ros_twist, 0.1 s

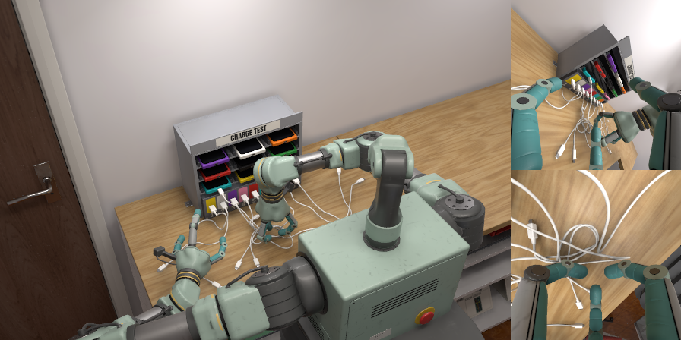R 454 25 45, 0 0 -100, -100 -2 0, 28, tips 0 -22 133, 19 11 133, -19 11 133. L 459 234 152, 86 -51 -4, 4 0 100, 110, tips 0 63 147, 55 -32 147, -55 -31 146. Base. Camera -544 495 1253, 69 -30 -66, -42 -91 -3

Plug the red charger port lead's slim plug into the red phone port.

right_twist: {linear: {x: 0.000, y: 0.000, z: 0.000}, angular: {x: 0.00, y: 0.00, z: 0.00}}
right_gripper: {position: 0.028}
right_thumb: {thumb_x: 0.000, thumb_y: 0.000, thumb_z: 0.000}
right_index: {index_x: 0.000, index_y: 0.000, index_z: 0.000}
right_middle: {middle_x: 0.000, middle_y: 0.000, middle_z: 0.000}
left_twist: {linear: {x: -0.018, y: 0.010, z: -0.001}, angular: {x: -0.03, y: -0.03, z: -0.09}}
left_gripper: {position: 0.110}
left_thumb: {thumb_x: 0.000, thumb_y: 0.000, thumb_z: 0.000}
left_index: {index_x: 0.000, index_y: 0.000, index_z: 0.000}
left_middle: {middle_x: 0.000, middle_y: 0.000, middle_z: 0.000}
cmd_vel: {linear: {x: 0.000, y: 0.000}, angular: {z: 0.00}}
